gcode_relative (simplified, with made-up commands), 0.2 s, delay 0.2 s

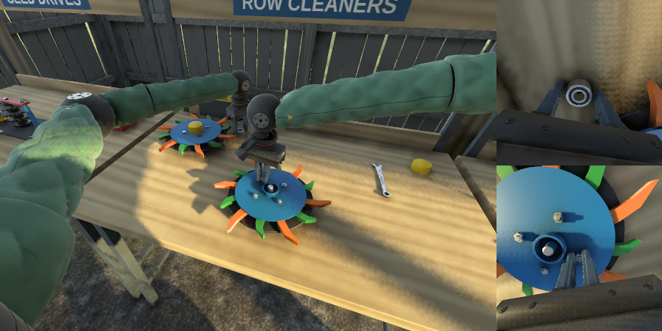R 633 147 68, 0 0 -100, 21 98 0, 12. L 948 331 18, 0 0 -100, -92 38 0, 54. Base. Camera 147 30 518, 74 24 -63, 31 -95 0

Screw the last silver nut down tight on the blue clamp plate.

T1 G91 G1 X0.2 Y-0.5 Z-0.1 A0.1 B-0.3 C-18.3 S0.0
